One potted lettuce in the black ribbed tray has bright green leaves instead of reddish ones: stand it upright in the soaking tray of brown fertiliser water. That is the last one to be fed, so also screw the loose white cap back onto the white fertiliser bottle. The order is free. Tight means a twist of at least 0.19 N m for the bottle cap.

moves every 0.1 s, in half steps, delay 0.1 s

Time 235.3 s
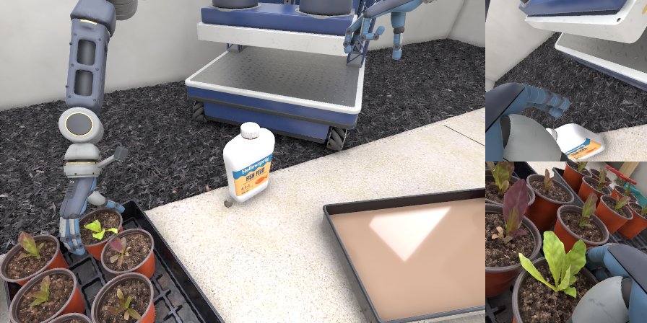C540 R427616328534593485461499408081t513484600i518594602m503591604r490593601e429520419 L568543386500600499584500445080t513507604i520415605m506414606r491466555e632455424

Rt500496498m500495500r500495501
Ri500502500m500495500r500494500
Rt500502501i500501500m500501500r500499500
Rt500508503i500498501m500500501
Rt500514504i500493502m500498500r500501500
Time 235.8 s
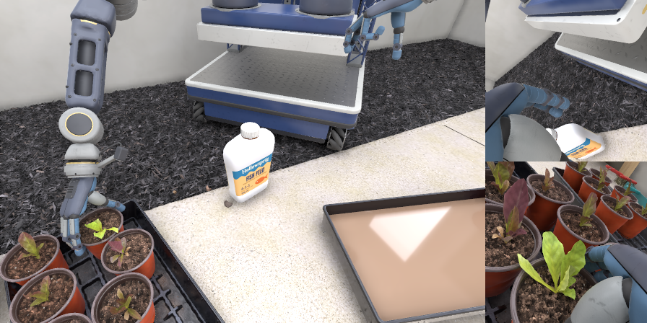C540 R427617328534593485462500408081t513481599i518597600m504586605r490586602e429520419 L568543386500600499584500445080t513507604i520415605m506414606r491466555e632455424

Rt500516504i500492502m500495500
Ri500494502m500495500
Rt499508502m500492501
Ri500495502
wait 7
R500500500
hold
hold
R500496500t498507502
R500490500
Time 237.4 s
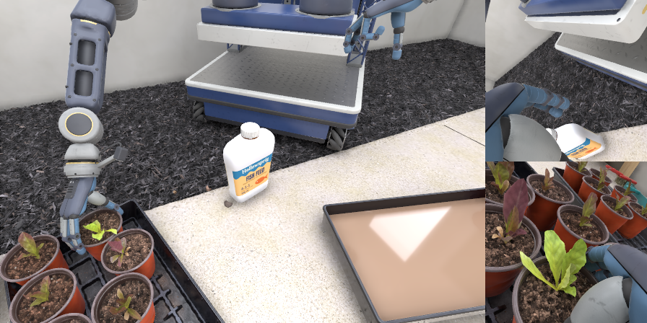C540 R427616328534593485461500408081t513490602i518592602m503586605r490586602e429520419 L568543386500600499584500445080t513507604i520415605m506414606r491466555e632455424

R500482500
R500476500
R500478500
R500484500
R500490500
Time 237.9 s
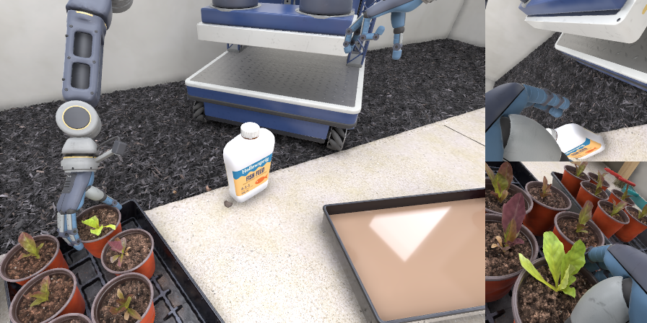C540 R427612328534593485461499408081t512488602i518592602m503586606r490586602e428515419 L568543386500600499584500445080t513507604i520415605m506414606r491466555e632455424

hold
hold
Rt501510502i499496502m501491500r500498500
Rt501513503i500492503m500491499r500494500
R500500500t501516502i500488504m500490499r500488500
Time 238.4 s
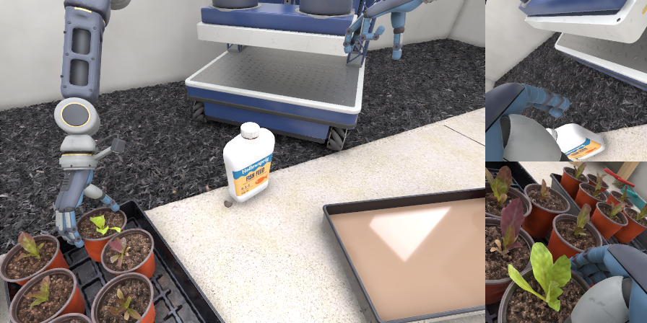C540 R427611328534593485461499408074t512497604i517588604m504579606r490585602e428514419 L568543386500600499584500445080t513507604i520415605m506414606r491466555e632455424

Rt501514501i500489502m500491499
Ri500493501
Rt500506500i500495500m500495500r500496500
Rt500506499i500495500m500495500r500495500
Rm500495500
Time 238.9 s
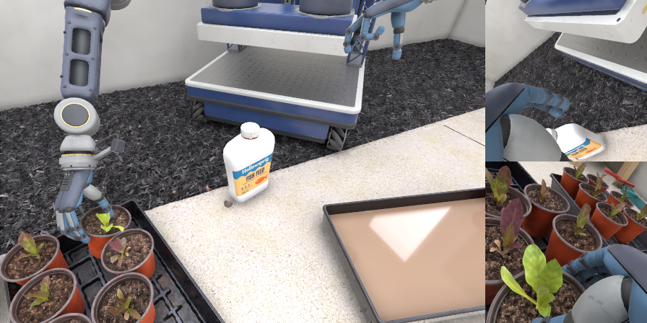C540 R427611328534593485461499408048t513512606i517575607m504570605r490573602e428514419 L568543386500600499584500445080t513507604i520415605m506414606r491466555e632455424

Rt500495500i500504499m500503500r499504500
Rt501478498i500518496m500518498r499518498
Rt502466492i500528490m500530493r500525495
Rt500470490i500524490m500526494r500524493
Rt499481491m500518493r500517494
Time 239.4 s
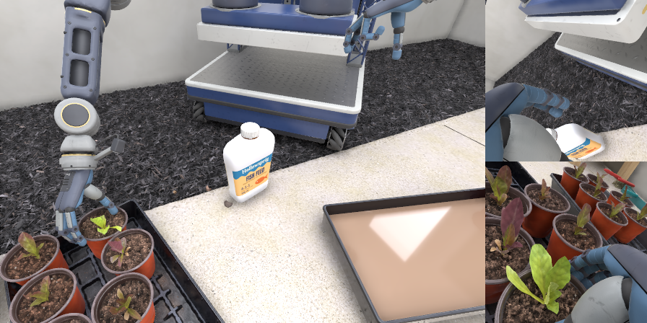C540 R427611328534593485461500408080t514495604i517588603m503586603r489586600e428514419 L568543386500600499584500445080t513507604i520415605m506414606r491466555e632455424

Rt498492495
Rm500504498r500504498
Rm500501500
hold
hold
R500500500501504502500t500502501m500499500r500499501
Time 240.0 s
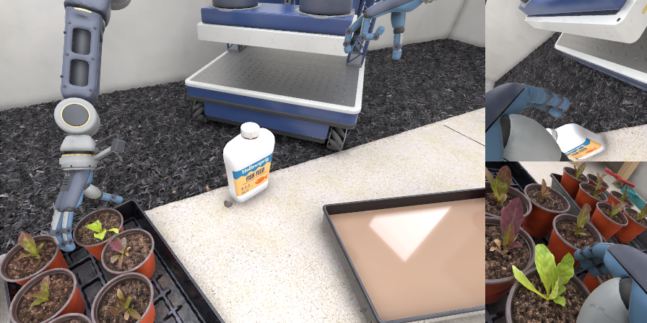C540 R427611328534593485461500408081t513476595i518602596m503603597r489603594e428514419 L568543386500600499584500445080t513507604i520415605m506414606r491466555e632455424

R503498500504510505500t500505503i500498501m500498501
R504496499509518508500t500502501i500501500
R504496499511524511500t500505502i500498501m500498501
R504494499511528514500t500509504i500495502m500496501
R503494500512530516500t500498499i500499501m500501500
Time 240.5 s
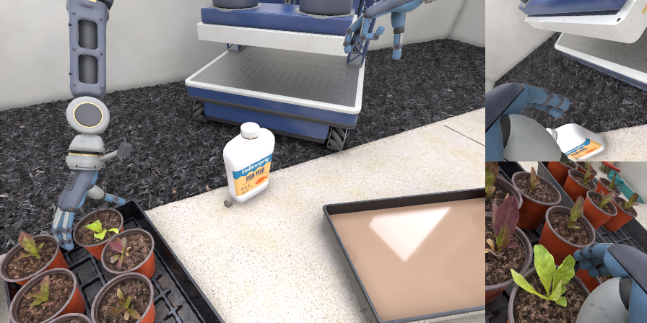C540 R427611328526596487448502415081t513481598i518601596m503601598r489602595e434506411 L568543386500600499584500445080t513507604i520415605m506414606r491466555e632455424

R503494500513530517500m500501500
R504496499515530516500
R503496498513528513500
R504496499510524513500
R502500503510522513500
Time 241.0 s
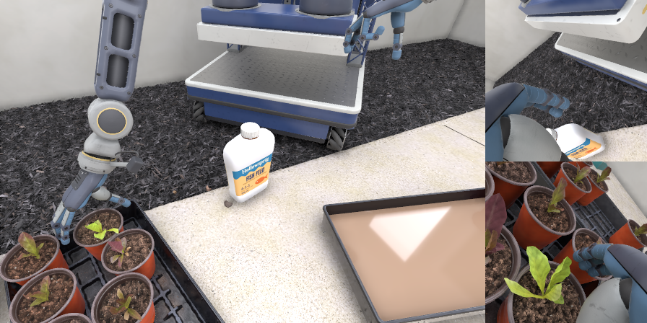C540 R427610328510599494426503433081t512478596i518601597m503601598r489602595e461498394 L568543386500600499584500445080t513507604i520415605m506414606r491466555e632455424

R503504500509520511500
R502504496507518509500
R504510495506514508500
R502520496
R498524501
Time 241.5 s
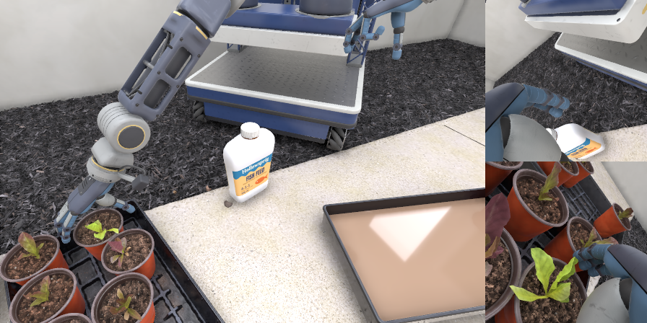C540 R428612328501600500416501445081t512478596i518601597m503601598r489602595e492512388 L568543386500600499584500445080t513507604i520415605m506414606r491466555e632455424

R497520502500500503500
R498512501
hold
hold
Rt500502502i500494504m500495504r500494504
Rt500505503m500495503
